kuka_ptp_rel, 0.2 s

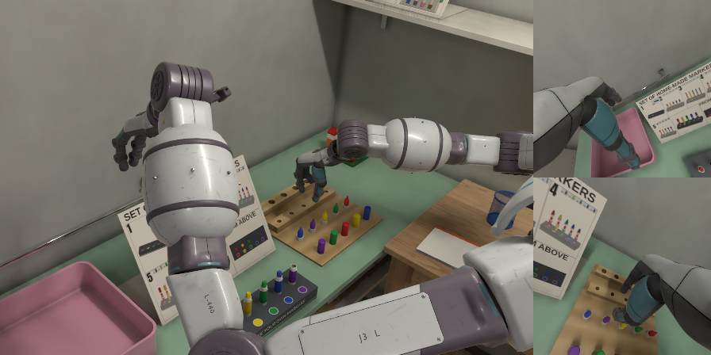R joints 55 45 -53 100 28 -74 58, 744 -247 154, 0 0 -100, 98 -20 0, 22, tips 21 29 153, 22 87 155, 9 54 93. L joints 67 44 -28 103 47 -96 29, 752 316 466, 0 0 -100, -100 0 0, 119, tips 22 14 152, 30 -130 154, 6 -130 154. Torso joints 541. Base. Camera 22 889 1050, 52 -67 -54, -77 -64 6

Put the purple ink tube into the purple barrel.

R: PTP_REL {A1 0.60, A2 1.51, A3 1.17, A4 -3.55, A5 1.98, A6 2.41, A7 -1.62}
R: GRIP(21.5)
L: PTP_REL {A1 0.17, A2 -0.02, A3 0.03, A4 0.04, A5 0.01, A6 -0.10, A7 0.01}
